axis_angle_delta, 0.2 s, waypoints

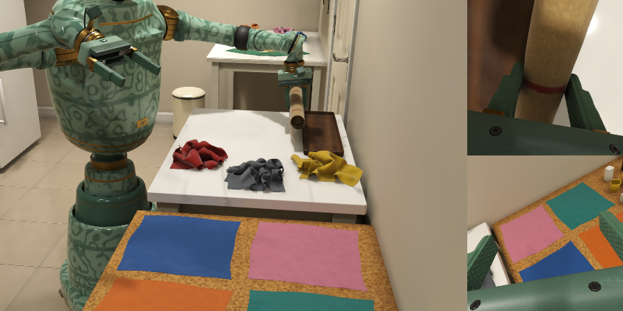R 481 -428 1182, 93 -2 -37, -2 -100 0, 110. L 557 340 925, 11 5 -99, -92 -38 -12, 44. Base. Camera 1180 -1322 1461, -43 82 -38, 88 47 2

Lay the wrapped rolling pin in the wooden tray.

right position: 0.0 0.0 0.0
left position: 2.4 0.1 0.3; rotation: -0.57 0.82 -0.05 1.1; gripper: 3.4
base: 0.0 0.0 0.0
